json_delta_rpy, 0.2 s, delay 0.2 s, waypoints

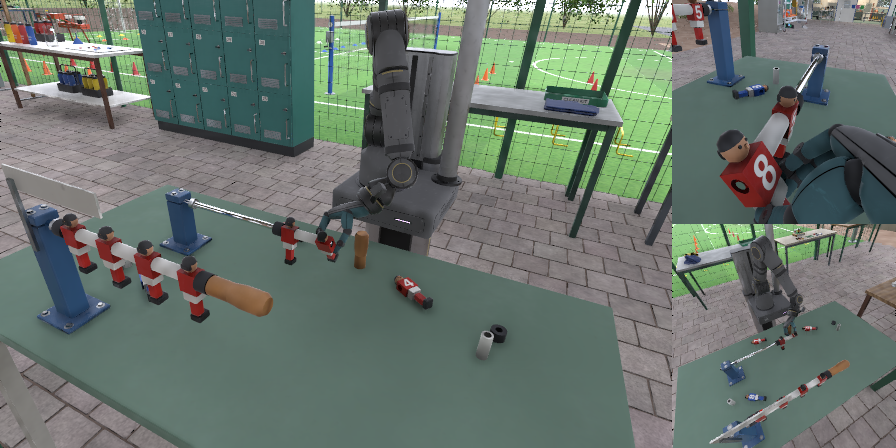R 439 38 102, 64 3 -76, -2 -100 -6, 18, tips 13 23 105, 17 54 106, 4 53 105. Base. Camera 1080 378 560, -78 -40 -48, -47 88 3

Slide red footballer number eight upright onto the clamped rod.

{"arm": {"position": {"x": 0.2, "y": -8.9, "z": 0.0}, "rotation": {"roll": 0.2, "pitch": 0.0, "yaw": -0.2}, "grip": 0.04, "thumb": {"thumb_x": 1.3, "thumb_y": 9.4, "thumb_z": -2.2}, "index": {"index_x": -0.5, "index_y": -8.2, "index_z": -2.2}, "middle": {"middle_x": -0.1, "middle_y": -2.4, "middle_z": -1.6}}, "base": {"forward": 0.6, "left": 0.3, "turn_left": 0.0}}
